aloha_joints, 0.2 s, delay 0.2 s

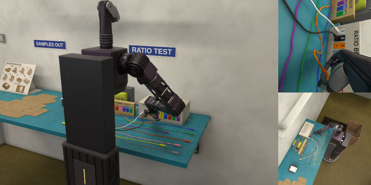R joints 31 31 -69 96 3 -60 10, 484 -90 44, 33 -45 -83, 66 74 -14, 2, tips 14 30 90, 15 50 91, 6 38 53, -9 36 47, -18 35 42. Torso joints 792. Base. Camera -935 -717 724, 84 46 -30, 48 -88 0
[0.547, 0.541, -1.200, 1.684, 0.054, -1.040, 0.180, 0.02, 0.014, 0.030, 0.090, 0.015, 0.050, 0.091, 0.006, 0.038, 0.053, -0.009, 0.036, 0.047, -0.018, 0.035, 0.042, 0.792, 0.000, 0.000, 0.000]

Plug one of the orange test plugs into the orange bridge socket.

[0.571, 0.582, -1.271, 1.693, 0.115, -0.741, 0.047, 0.00, 0.015, 0.035, 0.088, 0.015, 0.045, 0.089, 0.006, 0.038, 0.053, -0.009, 0.036, 0.047, -0.018, 0.035, 0.042, 0.792, 0.000, 0.000, 0.000]
